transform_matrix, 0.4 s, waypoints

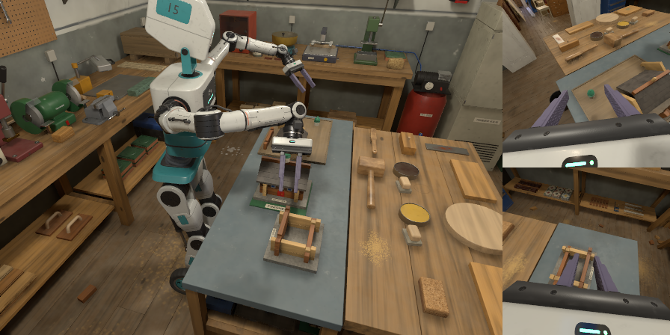R 509 -459 223, -1 -67 -74, -100 3 -2, 36. L 594 470 206, 64 -44 -62, -57 -82 0, 89. Base. Camera 481 -1260 881, -10 80 -59, 99 12 1
right matrix: -0.040 -0.999 -0.008 0.509 -0.743 0.034 -0.669 -0.459 0.668 -0.021 -0.744 0.223; gripper: 0.036
left matrix: 0.511 -0.569 0.645 0.594 -0.354 -0.823 -0.445 0.470 0.783 -0.001 -0.621 0.206; gripper: 0.089
base: 0.000 0.000 0.000

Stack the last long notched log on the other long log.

right matrix: 0.183 -0.965 0.188 0.529 -0.714 -0.262 -0.649 -0.398 0.676 -0.015 -0.737 0.245
left matrix: 0.511 -0.569 0.645 0.594 -0.354 -0.823 -0.445 0.470 0.783 -0.001 -0.622 0.206
